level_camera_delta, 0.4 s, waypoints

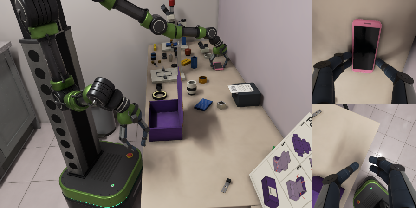R -113 602 686, 18 93 -32, -87 -1 -49, 23, tips 0 -21 146, 12 19 146, -12 20 146. L 367 705 1542, 0 100 0, 100 0 -6, 56, tips 0 36 145, 12 -36 147, -12 -36 147. Base. Camera 1482, -4 53 84, 100 8 0

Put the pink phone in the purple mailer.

R500500500500500500499t500500500i500500500m500500500 L500489500500500500480t500482496i500515497m500515497 B500500500
